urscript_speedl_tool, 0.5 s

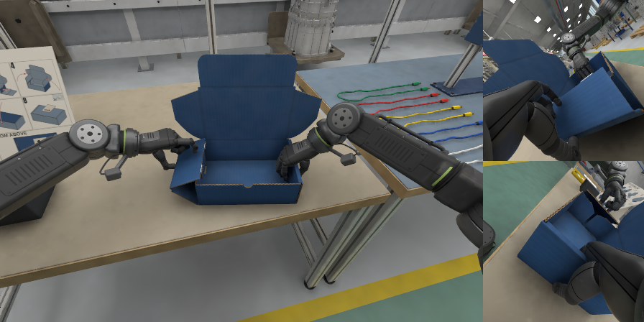R 130 457 395, 0 100 0, -100 0 -1, 5, tips 13 29 103, 17 47 105, 4 47 104, -10 49 101, -23 47 91. L -141 400 407, 48 86 18, -81 51 -30, 36, tips 13 -6 95, 13 -72 97, 6 -37 61, -8 -34 54, -18 -33 49. Base. Head 0 45. Camera 473, 0 71 71, 100 0 0

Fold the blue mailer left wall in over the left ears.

speedl(in_tool([0.000, 0.001, 0.000, 0.00, 0.00, 0.00]), a=5) # right
rq_move(255) # right
set_thumb([0.000, 0.000, 0.000]) # right
set_index([0.000, 0.000, 0.000]) # right
set_middle([0.000, 0.000, 0.000]) # right
set_ring([0.000, 0.000, 0.000]) # right
set_little([0.000, 0.000, 0.000]) # right
speedl(in_tool([-0.054, 0.150, -0.087, 0.13, -0.05, -0.08]), a=5) # left
rq_move(111) # left
set_thumb([-0.001, 0.003, 0.003]) # left
set_index([0.000, -0.006, 0.003]) # left
set_middle([0.000, 0.000, 0.000]) # left
set_ring([0.000, 0.000, 0.000]) # left
set_little([0.002, 0.002, 0.002]) # left
set_base([0.000, 0.000, 0.000])
set_head([0.00, 0.00])
